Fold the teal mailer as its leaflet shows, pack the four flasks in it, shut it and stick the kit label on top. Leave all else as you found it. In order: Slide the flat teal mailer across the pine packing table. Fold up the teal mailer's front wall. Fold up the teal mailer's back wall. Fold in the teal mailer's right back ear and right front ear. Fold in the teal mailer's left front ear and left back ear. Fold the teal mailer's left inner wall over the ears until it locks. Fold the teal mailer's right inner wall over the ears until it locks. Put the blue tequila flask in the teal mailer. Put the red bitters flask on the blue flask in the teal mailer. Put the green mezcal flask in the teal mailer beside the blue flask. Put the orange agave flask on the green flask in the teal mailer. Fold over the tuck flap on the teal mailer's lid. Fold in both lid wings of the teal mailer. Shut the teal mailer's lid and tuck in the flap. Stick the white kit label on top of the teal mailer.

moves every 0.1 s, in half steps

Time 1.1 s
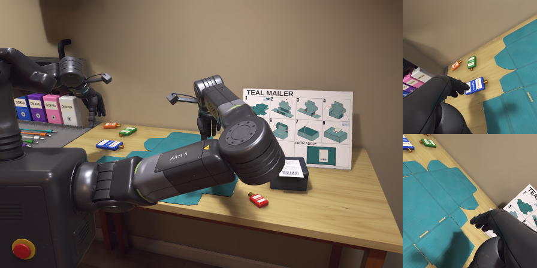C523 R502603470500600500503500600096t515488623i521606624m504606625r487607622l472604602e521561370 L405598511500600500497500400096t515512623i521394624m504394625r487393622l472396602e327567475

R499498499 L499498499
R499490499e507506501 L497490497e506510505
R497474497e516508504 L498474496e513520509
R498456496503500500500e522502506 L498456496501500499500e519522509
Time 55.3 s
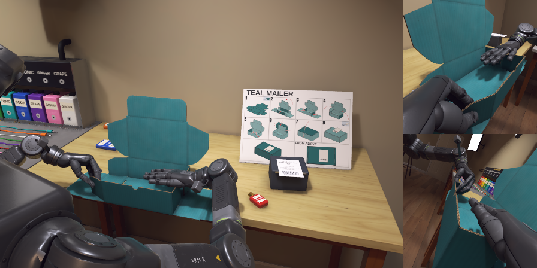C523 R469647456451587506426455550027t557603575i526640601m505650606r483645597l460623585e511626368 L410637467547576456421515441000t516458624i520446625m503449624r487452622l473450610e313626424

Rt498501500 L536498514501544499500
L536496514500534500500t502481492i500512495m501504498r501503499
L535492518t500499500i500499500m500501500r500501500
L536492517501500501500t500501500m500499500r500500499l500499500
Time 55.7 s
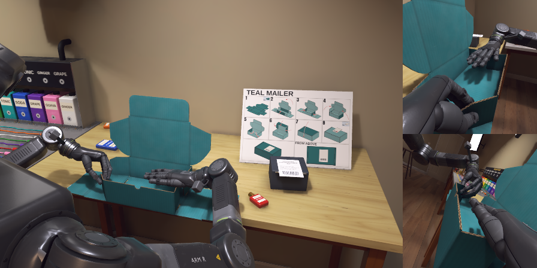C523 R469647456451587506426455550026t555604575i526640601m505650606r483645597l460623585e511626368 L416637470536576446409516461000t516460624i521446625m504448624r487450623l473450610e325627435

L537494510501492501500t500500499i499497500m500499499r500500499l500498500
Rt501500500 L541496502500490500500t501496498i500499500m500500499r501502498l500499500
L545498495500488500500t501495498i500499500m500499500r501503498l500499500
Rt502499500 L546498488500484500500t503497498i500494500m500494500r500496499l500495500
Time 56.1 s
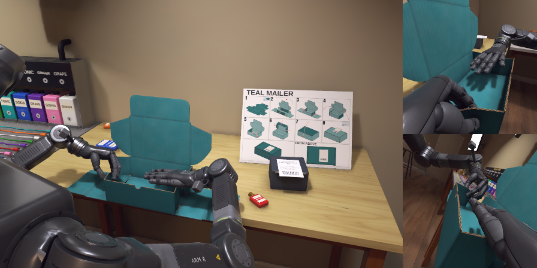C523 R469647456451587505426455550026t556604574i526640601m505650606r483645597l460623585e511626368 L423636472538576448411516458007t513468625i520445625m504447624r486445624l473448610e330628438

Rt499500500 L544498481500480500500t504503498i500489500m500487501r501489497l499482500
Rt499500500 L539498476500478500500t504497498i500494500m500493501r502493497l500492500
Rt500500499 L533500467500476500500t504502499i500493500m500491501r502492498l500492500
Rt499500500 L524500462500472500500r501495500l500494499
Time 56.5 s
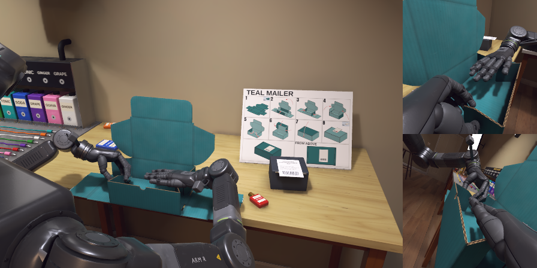C523 R470647456450587505426455551026t555604574i526640601m505650606r483645597l460623585e511626368 L432636468545576454418515445023t512473624i521436625m504436626r488436621l473437610e330630436

L518500460500470500500t506505499i500491500m500489499r500491501l500488499
Rt499500500 L510498466500476500500t505502500i500496500m500495500r499496501l500493500
Lt505507500i500492500m500493500r499493500l500492500
L501498493500496500500t503507500m500496500r500495500l500494500
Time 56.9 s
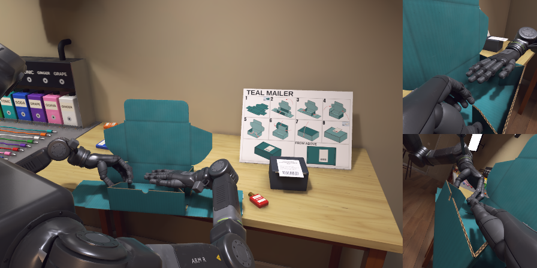C523 R470647456450587505427455551026t555604574i526641601m505650606r483645597l460623585e511626368 L434636462552576462427515433035t516478624i521429625m504427625r487428622l473426609e326631432

Ri500503496 L501498499t502508500r500495500
hold
Lt500504501
L492498520t500503501i500499500m500499500r500499500l500499500
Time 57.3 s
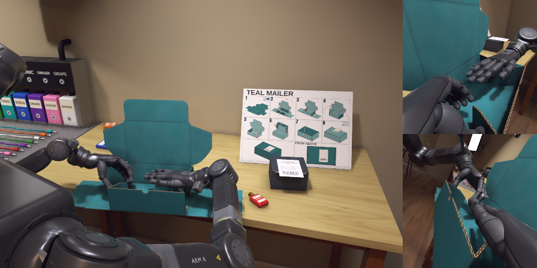C523 R470647456450587505427455551027t555604574i526641601m505650606r483645597l460623585e511626368 L434636462552576462428515433047t518485624i521424625m504424625r487423622l473421609e326631432

Rt500500501 L477496560t499502501
L455494578t498499500i500498500m500498500r500498500l500498500
L435496560t498498500
Rt499501500 L425500532499490499500t498497500i500501500m501500500r500501500l499501500e453484471
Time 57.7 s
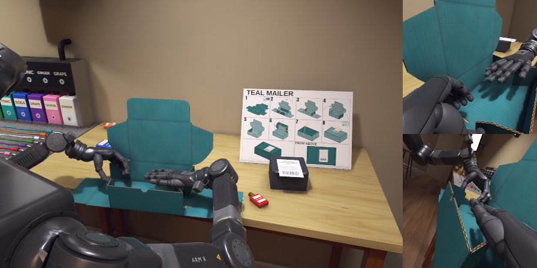C523 R470647456450587505426455551027t555604575i526641601m505650606r483645597l460623585e511625368 L426635474552576462428515433049t516486624i521422625m504422625r488422622l473419609e323627433

L430502517496474496500t500492500i500504500m501502500r500501500
Rt500500499 L437504510493462493500t501484498i500509499m500505499r500502500l500503500
Rt501500500 L440504510491458492500t502475495i500513498m500508499
L451504509493466493500t499503500i500499500m500501500l500501500
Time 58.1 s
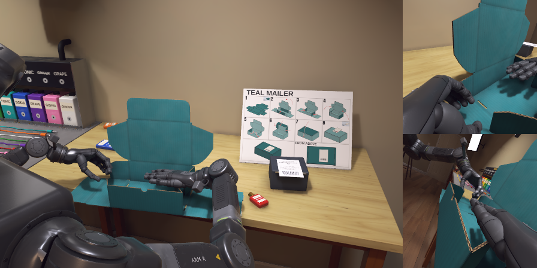C523 R469647456450587505426455551026t554604574i526641601m505650606r483645597l460623585e510625368 L412636478563572472446515417027t516471623i521431624m504427624r488424622l473422609e311625422

L478500504494482497500m500498501
hold
L503498500
hold
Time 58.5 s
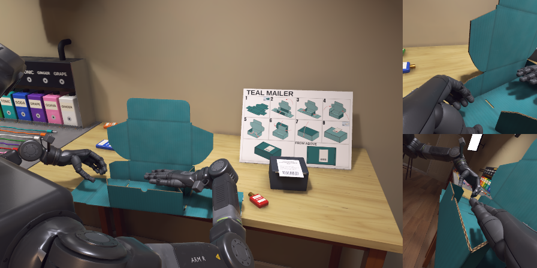C523 R470647456450587505426455551026t556604574i526641601m505650606r483645597l460623585e511625368 L409636479566571475453513413040t515481624i521426625m504425625r488424622l472422609e309625419

L500500503500498500500t500499500i500499500r500501500l500501500
L488500525499486499500i500500501m500501500
L475502548496474496500t500498500i500502500m500502500r500502500l500502500
L469504558493466493500t500496500i500501500m500501500
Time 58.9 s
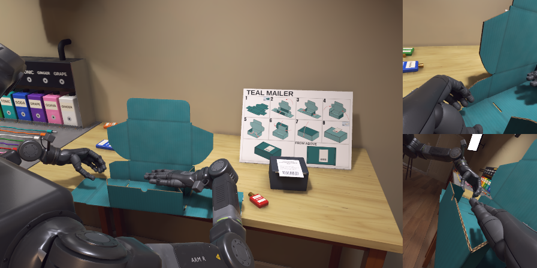C523 R470647456450587505426455551026t556604574i526641601m505650606r483645597l460623585e511625368 L407637484569569481461513409040t515480624i521426626m504426625r488425622l473423609e309626418

L473504559493466493500t500498500i500502500m500502500r500502500l500502500
L493502558496478496500t500497500i500502500m500501500
L514500556t501493499i500505500m500503500r500502500l500502500
L526500554t500499500i500501500m500501500
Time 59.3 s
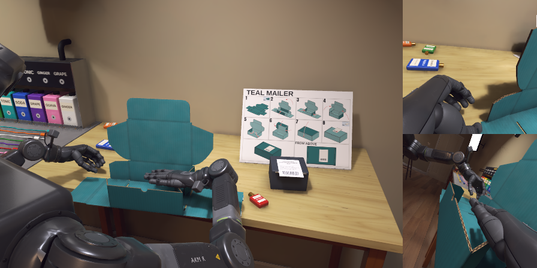C523 R469647456450587505426455551026t556604574i526641601m505650606r483645597l460623585e511625368 L405637497574566489477510403033t515476624i521429625m504428625r488427622l473425609e313627422

L533500547t500493499i500504499m500503499r500506500l500506500
L560500517t500501501i500502500m500502500r500502500l500502500
L582498488t500498500i500504500m500505500r500505500l500505500
L563496479t500498501i500503501r500505500l500505500
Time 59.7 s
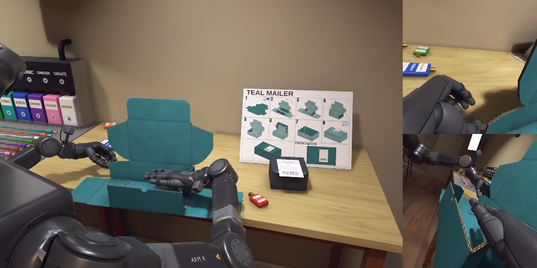C523 R469647456450587505426455551026t556604574i526641601m505650606r483645597l460623585e511625368 L414638502574567489477510403027t515473624i521432625m504430625r488431622l473429609e322630429

L526496489i500504500m500505500
Rt499500500 Lt500497500i500505500m500505500r500505500l500505500
Lt500496500i500506500m500505500r500505500l500505500
Lt500496500m500505500r500505500l500505500
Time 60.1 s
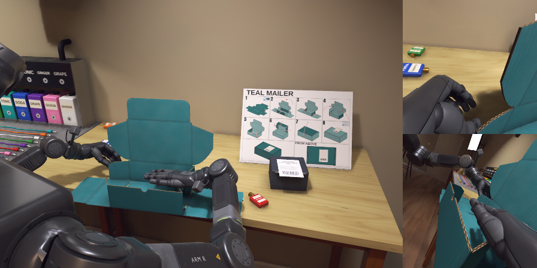C523 R469647456450587505426455551026t555604574i526641600m505650606r483645597l460623585e511625368 L419638501574567490477510403017t515469624i521438625m504437625r488438622l473436609e324631430

Lt500496500i500505500m500505500r500505500l500505500
Rt499500500m500499500 Lt500495500i500506500m500505500r500505500l500505500
Rm500503496 Lt500495500i500506500m500505500r500505500l500505500
Lt500495500i500506500m500505500r500506500l500505500
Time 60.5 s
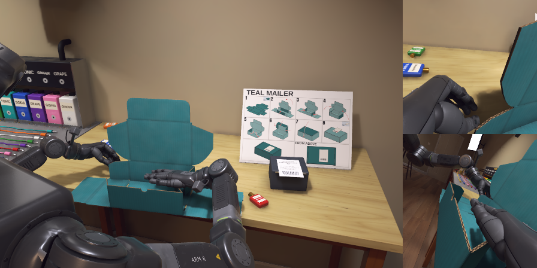C523 R469647456450587505426455551025t553604574i526641600m505648608r483645597l460623585e511625368 L419638501574567490477510403005t515464625i521444626m504443625r488444622l473442609e324631430

Lt500495500i500505500m500505500r500505500l500505500
Lt500495500m500505500
Rt501500501 L501498496500498500500t500497499i500504499m500501500
L501498484500486506500t501484494i500510496m500504498
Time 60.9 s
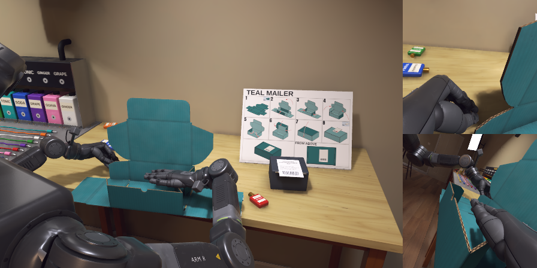C523 R469647456450587505426455551026t553604574i526641600m505650607r483645597l460623585e511625368 L419638501574567490477510403000t515460625i521448626m504448625r488449622l473447609e324631429

L500496473501472511500t503473487i499516493m500507496
Rt502499500 L501492466501460511500t502478491i499512495m500506498
L503492464499456513500t502489496i498507497m500502499
Rt502499499 L508492464499456513500t501502500i497502499m501500500
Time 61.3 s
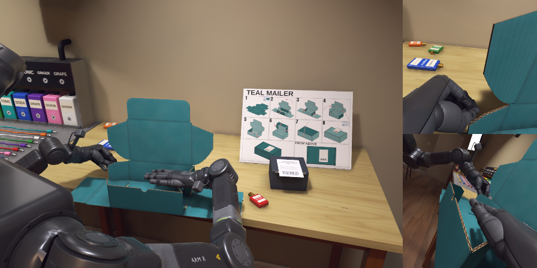C523 R470647456450587505426455551027t555604575i526641600m505650606r483645597l460623585e511625368 L419637495569572508501509400000t514453623i523449626m503450625r488449622l473447609e327638425

L515492465498456514500t501502500i499502499
L520494467496456513500
Rt503499500 L521494468495460512500i500502499
Rt504499500 L511494464496476507500t501502500i500499500m499498500r500498500l500498500
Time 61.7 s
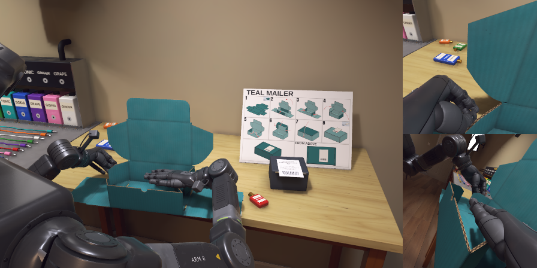C523 R469647456450587505426455551027t557603574i526641600m505650606r483645597l460623585e511625368 L421636490558578526531508405000t514456623i522448626m504449625r488449622l473447609e341645426

Rt503499500 L501494460t500505500i500497500m499496500r500496500l500496500
Rt499500500 L504496463500502503500t500512501i501489501m500491500r500490500l500493500
Rt495501500 L520498469500508500500t500508501i500495500m500495501r500495500l500495500
Rt497501500 L530500476500512500500t501512502i499492500m500492501r500492500l500493500
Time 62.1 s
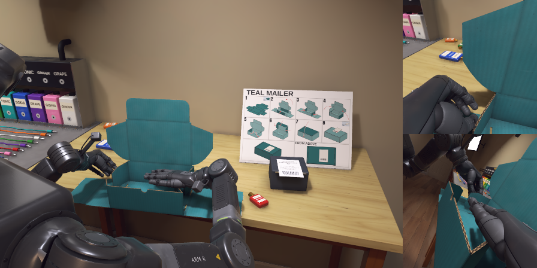C523 R469647456451587505426455551028t558603574i526641600m505650606r483645597l460623585e510625368 L422636483556579527533508406005t514462623i523442626m504443625r488443622l473442609e343647425

Rt495502500 L536500479500514500500t501507501i499498499m500497500r500497500
Rt500501500 L537498483500516500500t501513501i499492500m500492500r500492500l500492500
Rt499501500 L538498488500518500500t501507501i500498500m500498500r500498500l500497500
Rt497501500 L538500497500522500500t502511501i500494500m500493500r500493500l500493500
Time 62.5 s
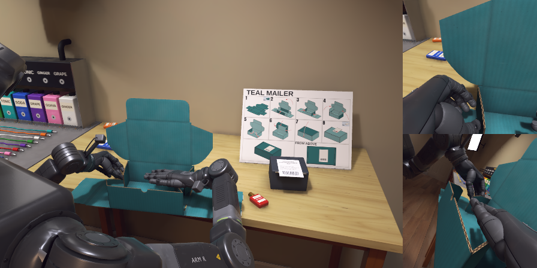C523 R469647456450587505426455551026t555604574i526641600m505650606r483645597l460623585e511625368 L429636479558579521524508403021t514472624i521436626m504436625r488436622l473434609e346647426

L537504504500524500500t502506501i500498500m500497500r500497500l500497500
L536504511500526500500t500505500i500492500m500492500r500492500l500492500
L532502518500526500500t499498499i500496499m500498500r500498500l500497500
Rt501499500 L519500512500518500500t499502499i500490499m500493500r500493500l500493500
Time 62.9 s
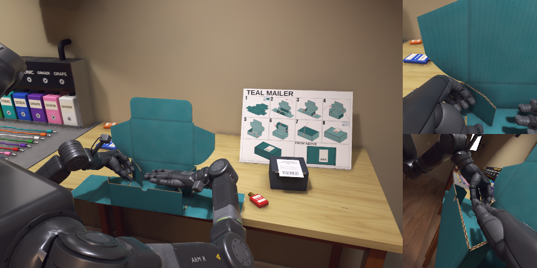C523 R470647456450587505426455551025t551605574i526641600m505650606r483645597l460623585e510625368 L436637481561579510506508401034t516480625i521431626m504430625r488430622l473428609e346645429

Lt500503500i500490500m500494500r500494500l500494500e492492509
L501498499t500504500i500490500
Rt500500501 Li500493500
Rt501500501
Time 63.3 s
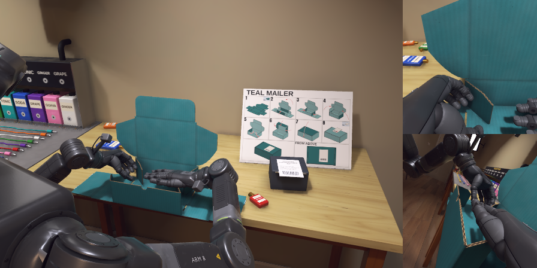C523 R470647456450587504426455551026t552605574i526641600m505650606r483645597l460623585e511625368 L438637482561579507501508400045t515482624i521421625m504424625r488423622l473421609e346644430

Rt500500501 L497494497t500502500i500496500m500499500r500499500l499499500
Rt499500500 L480472490496506496500i500498501
Rt499500499 L455450484490514491500m500499500l500499500
L425450493491530489500i500501501l500499500
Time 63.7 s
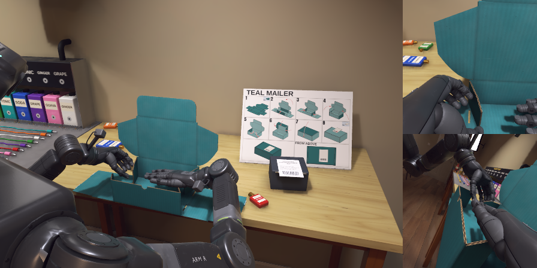C523 R470647456450587504426455551026t551605575i526641600m505650606r483645597l460623585e511625368 L435634481563578504498506400048t515484624i521418625m504423625r488422622l472421609e341642431

Rt499501500 L406464511494546486500t500502500i500502500m500498500r500498500l500498500
Rt498501500 L412488536493554478500i500503500e400450473
Rt498501500 L432504554493552469500t500503500i500501500m500497500r500497500l500497500e451476482
Rt501499500 L442512561490548464500e494498497
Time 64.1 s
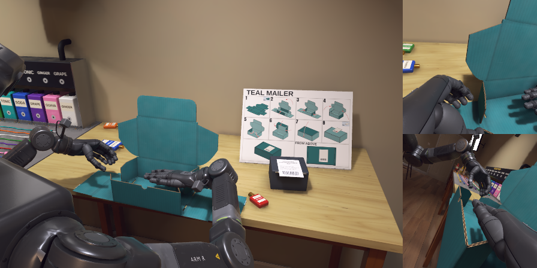C523 R469647456450587504426455551025t549606574i526641600m505650606r483645597l460623585e510625368 L416629485570567474463503407050t515486624i521420626m504421625r488420622l472418609e322633427

Rt502499500 L443512551490542464500t500502500i500499500r500498500
L436504514493522466500t500504500i500496500m500496500r500496500l500496500
L425498472493498469500t500502500i500498500m500498500r500498500l500499500
Rt499500500 L417492437490478475500t500506500i500494500m500494500r500494500l500494499
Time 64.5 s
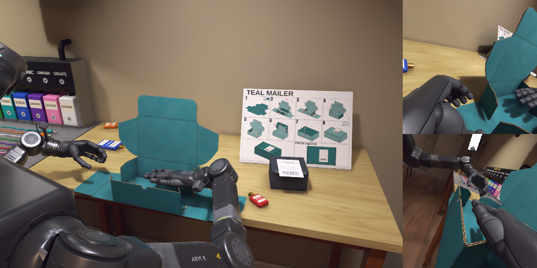C523 R470647456450587505426455551025t551605574i526641600m505650606r483645597l460623585e511625368 L405630491577549458449507415056t515488624i521418626m504418625r487417622l472415609e322636422

Rt499501500 L416492420491468478500t500502500i500498500m500498500r500498500l500499500
Rt499501500 L422504410491466481500t500507500i500493500m500494500r500493500l500496500
Rt499501500 L431520407491470483500t500502500i500498500m500498500r500498500
Rt501499500 L443534405491476486500t500507500i500493500m500493500r500493500l500494498
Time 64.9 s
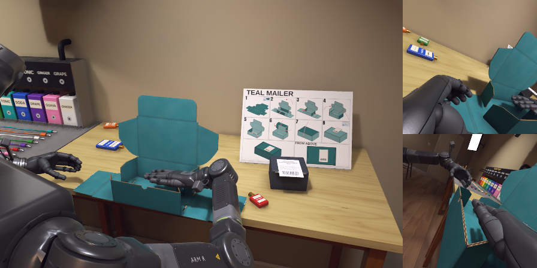C523 R470647456450587504426455551025t550606574i526641600m505650606r483645597l460623585e511625368 L387630473592532476473508404067t515494624i521412626m504412625r487411622l472410609e316644390

Rt499500500 L450546403491480489500t500502500i500498500m500498500r500498500l500497499
Rt500499500 L452552402491482489500t500507500i500493500m500493500r500493500l500494497
Rt503499500 L455548407491484489500t500506500
Rt503499500 L472532436495490493500t500505500
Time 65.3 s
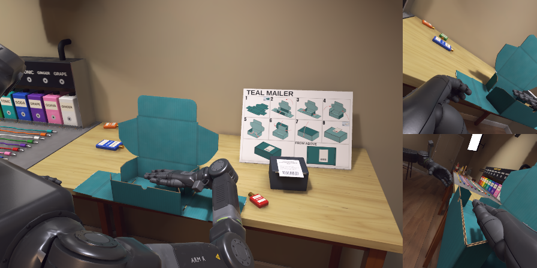C523 R469647456450587504426455551025t550605574i526641600m505650606r483645597l460623585e510625368 L376640454596524488487504401080t515501625i521405626m503406626r487405622l473406607e323646360

Rt502500500
hold
Rt501499500
Rt502499500
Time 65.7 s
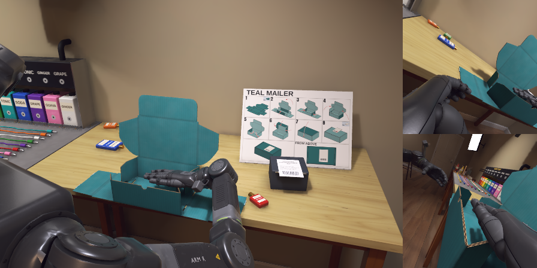C523 R469647456450587504426455551026t552605574i526641600m505650606r483645597l460623585e510625368 L374641451597522490489504401083t515503625i521404626m503405625r487404622l473407608e325646355

Ri500500499
Rt500499500
Rt499500500 L504500501
Rt498501500i500501499 L506500503
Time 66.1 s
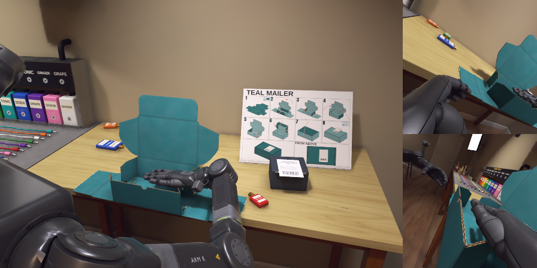C523 R469647456450587504426455551025t552604574i526639602m505650606r483645597l460623585e510625368 L375641451597523490489504401083t515503625i521404626m503405625r487404622l473407608e325646355

Rt501500500i501504495
Rt498501500m500499500
Rm500503496
Rt497501500i500503496
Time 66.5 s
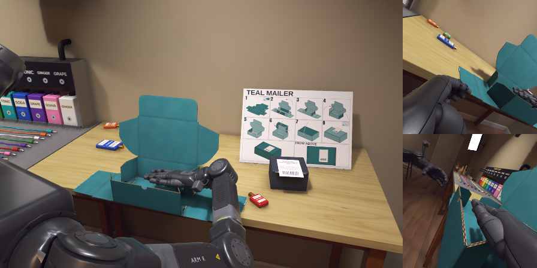C523 R469647456450587504426455551024t551605574i527640601m505648608r483645597l460623585e510625368 L375642451597523490489504401083t515503625i521404626m503405625r487404622l473407608e325646356

R504508496 L515492508502506504500t500496500i500503500m501504500r500503500l499500500
R511510494 L544478526511518515500r500504500
R517510494 L571466544520530526500t500496500m500505500l499503501
R520512493t501500500 L583460552524534530500t500496500i500503500m500505500r500504500
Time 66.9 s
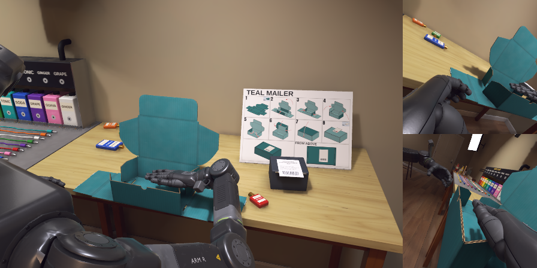C523 R470647455450587504426455551024t549606574i526640601m505650607r483645597l460623585e511625368 L380639454594529483480507402077t515499625i521407626m504408625r487407622l473409608e320646368

R522512493 L586460551524536530500t500492500i500507500m500505500r500508500l499504500
R524514492t502499500 L586460551524536530500t500496500i500509500m500505500r500504500l499502500
R524514492t503498500 L587460550524536530500t500493500i500510500m500505500r500506500l499500499
R521516492t504498500 L589460551524534530500t500497500i500508500m500505500r500504500l499498499
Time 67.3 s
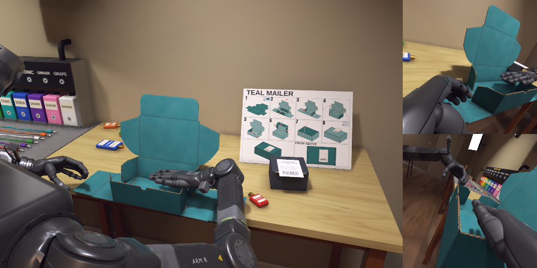C523 R474647454451587505426455550024t550606574i526640601m505650606r483645597l460623585e512625367 L397632464579552467453516413064t515493625i521415626m504414625r487413622l473417611e314641400

R520518493t501500500 L586462549523532529500t500493500m500508500r500509500l499501498
R513520495 L580462546521532527500t500490500i500505500m500505500r500510500l499502499
R506522497 L573466542520528526500i500505500m500505500r500505500l500492498
R503522497t499500500 L548478528514518518500t500496500m500505500r500504500e526454575
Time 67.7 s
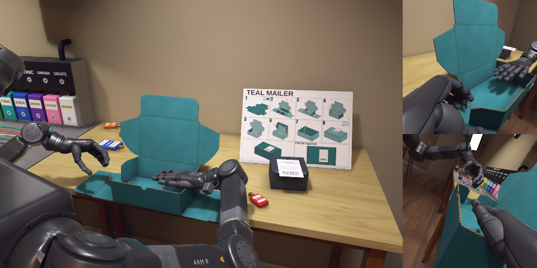C523 R477647454452587506426455550025t551605574i526640601m505650606r483645597l460623585e513625366 L414625474554574460429516432045t515483625i521424626m504422626r487424622l472417610e319627429

Rt500499500 Lm500501500l500496499
Lt500492499i500506499m500503499l500499500
Rt502499500 Lt500499500i500501500m500501500l500507501
Lm500502500l500510500
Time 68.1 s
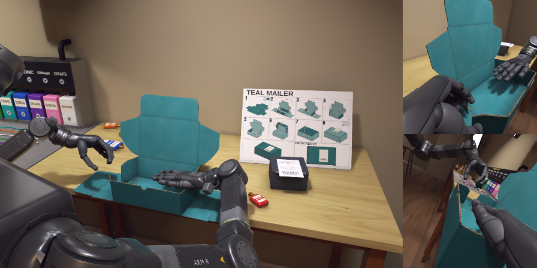C523 R477647454452587507426455550025t550605574i526640601m505650606r483645597l460623585e513625366 L416624475551577460426515435037t515479624i521428625m504425625r488425622l473413610e320624433

Rt503499500
Rt501500500 L508508500t500501500i500499500l499504499
L518530495l499498499
Rt501500500 L527550492l499501499
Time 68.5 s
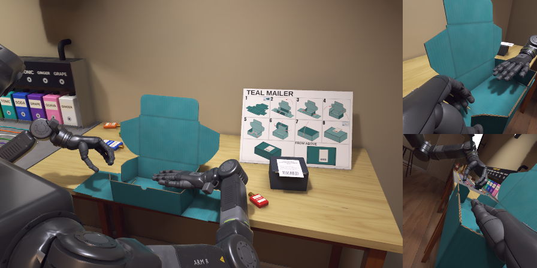C523 R477647454452587506426455550025t552605574i526640601m505650606r483645597l460623585e513625366 L417627475551576460426515434039t515480625i521426626m504426625r487425622l473423610e321626432

Rt499500500 L531558490l500501499
L534550496
L539528511
Rt501500500 L543508521
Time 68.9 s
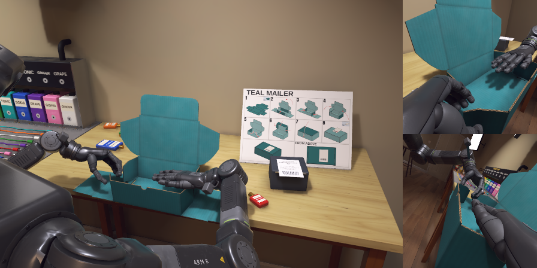C523 R477647454452587506426455550025t551605574i526640601m505650606r483645597l460623585e513625366 L423636474551576460426515434039t515480624i521426626m504427625r487425622l472424609e325631431

L549500518
Rt502500500 L550498511
Rt499500500 L551498501
Rt499500500 L549498491
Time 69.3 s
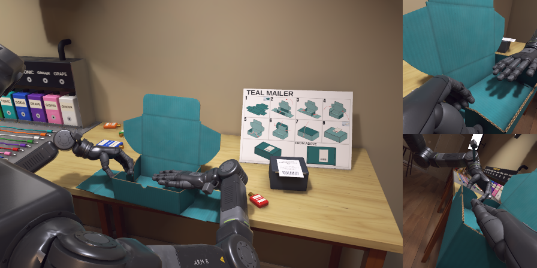C523 R477647454452587506426455550025t552605574i526640601m505650606r483645597l460623585e513625366 L433636477551576460426515435039t514481625i521427626m504426625r487425622l472424609e334633436

L546498480t501499500
L543498471t501498500
L537500463
L529500459t502498500
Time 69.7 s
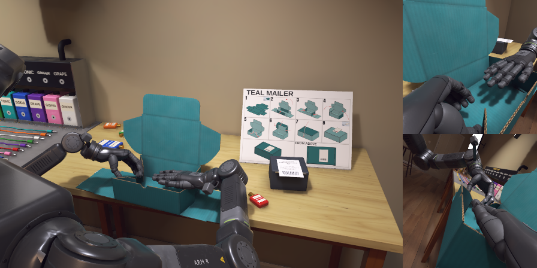C523 R477647454452587507426455550025t550605574i526640601m505650606r483645597l460623585e513625366 L441636471551576460426515434038t514480624i521426626m504426625r487425622l472424609e338634437

L521500454
L512500460t502503500i500497500m500497500r500498499l500498500
L505500477t502504500r500497499
Lt502505500m500498500l500498500
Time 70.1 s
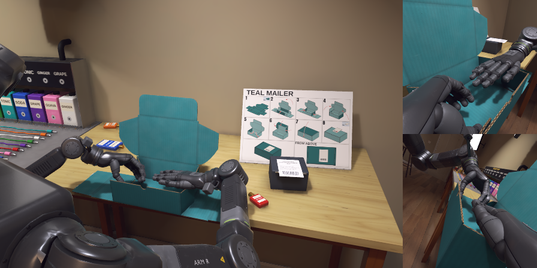C523 R477647454452587506426455550025t551605574i526640601m505650606r483645597l460623585e513625366 L444636464551576461426516434041t515480624i521424626m504424625r487424621l472422609e338636435

Lr500498500
L503494503t501505500r500498500l500499500
L503476511t501505500
L505456518t501506500i500499500m500499500r500498500l500498500
